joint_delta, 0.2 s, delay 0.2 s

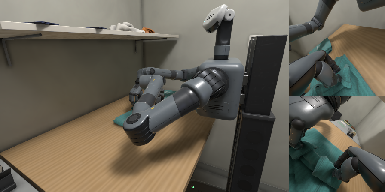R joints 52 52 -46 112 91 -65 -24, 523 -26 875, 0 7 -100, 9 99 7, 2, tips 16 34 124, 24 51 125, 6 53 126, -13 48 121. L joints 42 52 -46 139 80 -69 -11, 362 -17 875, -1 -4 -100, 9 99 -4, 2, tips 15 -31 124, 24 -50 125, 6 -50 125, -13 -49 121. Torso joints 553. Base. Camera 27 836 1251, 43 -85 -31, -89 -45 -3

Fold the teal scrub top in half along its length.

R528458526490511521528498t507543478i498475487m500485492r501499500 L455589650525660498433498t507458480i498525487m500514492r501502499 B500500500
